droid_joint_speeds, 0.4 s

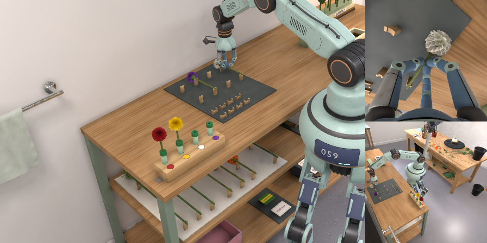R joints 116 67 61 9 57 78, -319 -590 44, 0 0 -100, -94 33 0, 4, tips 0 -13 147, 8 5 146, -6 5 147. Torso joints 273. Base. Camera 1223 197 1001, -67 -46 -59, -51 86 -10

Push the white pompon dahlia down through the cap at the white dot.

[-0.01, -0.23, 0.22, 0.04, -0.03, -0.01, 1.00, 0.000, 0.000, 0.000, 0.000, 0.000, 0.000, 0.000, 0.000, 0.000, 0.000, 0.000, 0.000, 0.000]
